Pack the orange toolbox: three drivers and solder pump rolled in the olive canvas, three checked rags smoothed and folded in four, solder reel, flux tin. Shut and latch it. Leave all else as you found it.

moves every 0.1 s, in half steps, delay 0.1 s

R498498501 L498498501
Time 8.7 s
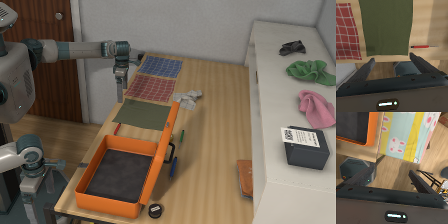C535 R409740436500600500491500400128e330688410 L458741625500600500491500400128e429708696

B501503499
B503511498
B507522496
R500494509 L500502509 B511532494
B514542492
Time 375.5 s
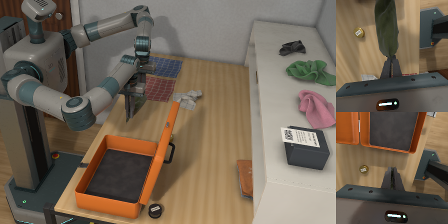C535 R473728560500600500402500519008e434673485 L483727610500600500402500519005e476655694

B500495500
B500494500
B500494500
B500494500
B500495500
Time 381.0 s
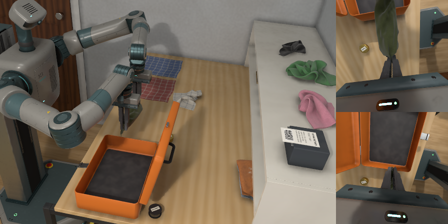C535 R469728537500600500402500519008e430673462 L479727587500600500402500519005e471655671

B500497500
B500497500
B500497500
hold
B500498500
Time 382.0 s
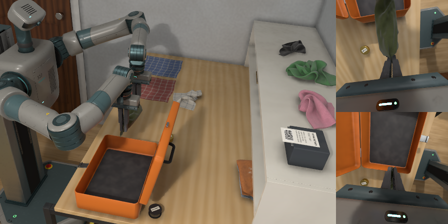C535 R469729535500600500402500519008e429673461 L479727585500600500402500519005e471655670

B500499500
B500498500
hold
B500498500
B500497500
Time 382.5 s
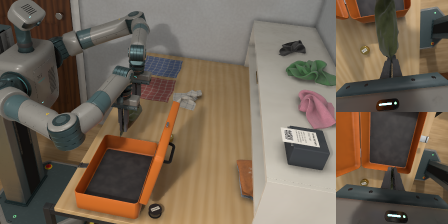C535 R468729534500600500402500519008e429673460 L479727585500600500402500519005e471655669

B500496500
B500497500
B500497500
B500496500
B500495500
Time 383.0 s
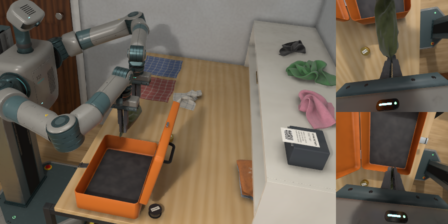C535 R468729533500600500402500519008e429673458 L478727583500600500402500519005e471655667

B500495500
B500495500
B500495500
B500495500
B500495500
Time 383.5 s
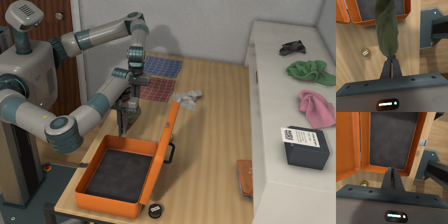C535 R468729530500600500402500519008e428673456 L478727580500600500402500519005e470655665

B500495500
B500495500
B500494500
B500494500
B500494500
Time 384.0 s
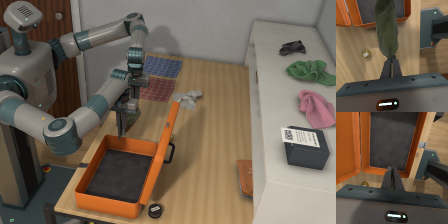C535 R467729528500600500402500519008e428673453 L477727578500600500402500519005e469655662

B500495500
B500495500
B500495500
B500494500
B500495500
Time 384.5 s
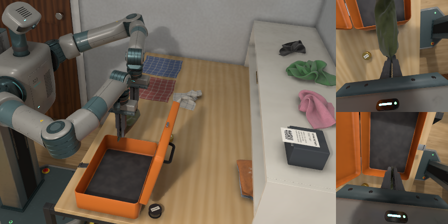C535 R467729525500600500402500519008e427673450 L477727575500600500402500519005e469655659

B500495500
B500495500
B500495500
B500496500
B500497500
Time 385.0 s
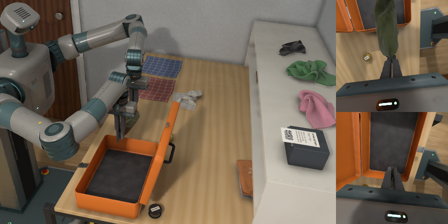C535 R466729522500600500402500519008e427673447 L476727572500600500402500519005e469655657

B500497500
B500497500
B500497500
hold
B500498500
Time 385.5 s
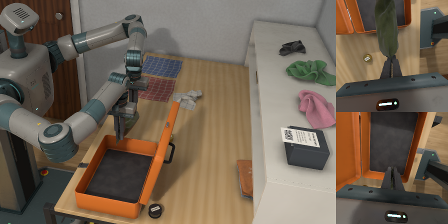C535 R466729520500600500402500519008e427673446 L476727571500600500402500519005e468655655

hold
hold
B500499500
hold
hold
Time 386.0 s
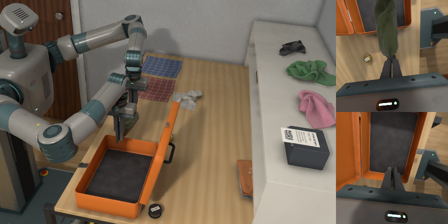C535 R466729520500600500402500519008e427673445 L476727570500600500402500519005e468655655

hold
B500499500
hold
B500498500
B500497500
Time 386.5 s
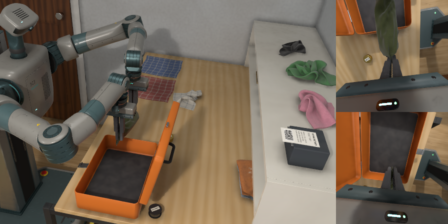C535 R466729520500600500402500519008e426673445 L476727570500600500402500519005e468655654

B500497500
B500497500
B500497500
B500496500
B500496500
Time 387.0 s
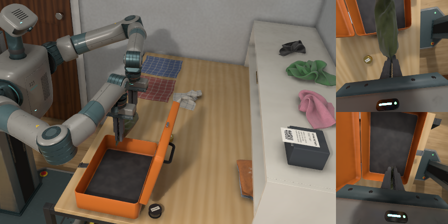C535 R465729518500600500402500519008e426673443 L476727568500600500402500519005e468655652

B500495500
B500495500
B500495500
B500495500
B500495500
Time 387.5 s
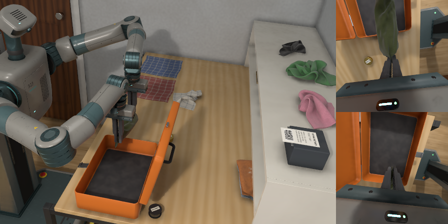C535 R465729515500600500402500519008e426673441 L475727566500600500402500519005e467655650

B500495500
B500495500
B500494500
B500494500
B500494500
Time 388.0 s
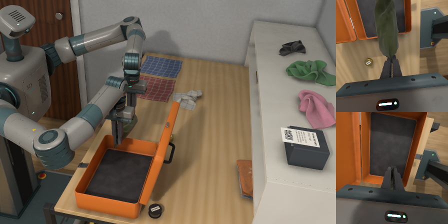C535 R464729513500600500402500519008e425673438 L475727563500600500402500519005e467655647

B500495500
B500495500
B500495500
B500494500
B500494500
